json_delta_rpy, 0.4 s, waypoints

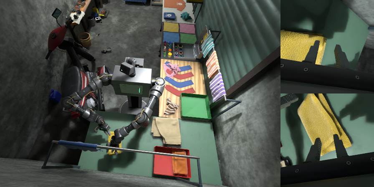R 512 -200 893, 43 36 -83, -16 -87 -47, 31. L 669 -153 892, 40 -35 -85, 11 -90 42, 38. Base. Camera 769 123 2278, -48 -3 -88, -9 100 2

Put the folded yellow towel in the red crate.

{"right": {"position": {"x": 8.5, "y": -35.2, "z": 20.3}, "rotation": {"roll": 10.4, "pitch": 0.4, "yaw": -9.5}, "grip": 0.31}, "left": {"position": {"x": -38.9, "y": 0.1, "z": -4.1}, "rotation": {"roll": -2.1, "pitch": 8.4, "yaw": 18.7}, "grip": 0.41}}
